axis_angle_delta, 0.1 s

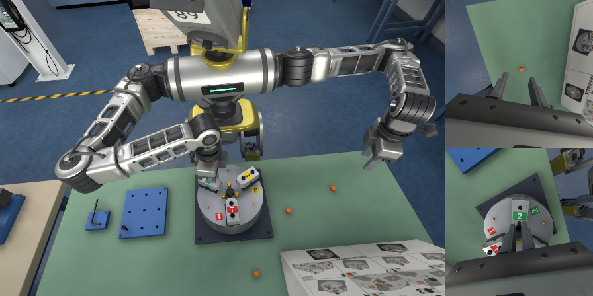R 281 -54 163, 3 -1 -100, -97 24 -3, 12. L 289 400 181, 0 0 -100, 93 -36 0, 42. Base. Camera 610 -21 757, -59 0 -81, 9 99 -6

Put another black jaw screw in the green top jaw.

right position: 0.0 0.0 -1.0; rotation: 0.84 -0.35 -0.42 0.1; gripper: 0.0
left position: 0.0 0.0 0.0; rotation: -0.26 -0.23 -0.94 0.1
base: 0.0 0.0 0.0
